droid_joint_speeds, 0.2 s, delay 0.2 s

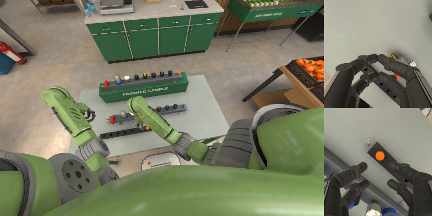R joints -41 -7 36 81 122 144 29, 378 63 920, 0 -1 -100, -71 71 -1, 36, tips 18 -26 147, 18 26 147, -18 25 147, -18 -25 147. L joints 30 -8 59 61 122 145 -129, 453 409 974, 0 -1 -100, 75 -66 1, 0, tips 18 6 146, 18 -7 146, -18 -5 146, -18 7 146. Torso joints 805. Base. Head -10 62. Camera 96 -8 1633, 46 -9 -88, -18 -98 0

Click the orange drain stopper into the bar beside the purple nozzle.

[-0.01, 0.01, -0.06, 0.01, 0.07, -0.09, 0.10, 0.71, 0.000, 0.000, 0.000, 0.000, 0.000, 0.000, 0.000, 0.000, 0.000, 0.000, 0.000, 0.000, 0.00, 0.00, -0.02, 0.02, 0.01, -0.02, 0.03, 1.00, 0.000, 0.000, 0.000, 0.000, 0.000, 0.000, 0.000, 0.000, 0.000, 0.000, 0.000, 0.000, 0.000, 0.000, 0.000, 0.00, 0.00, 0.00]
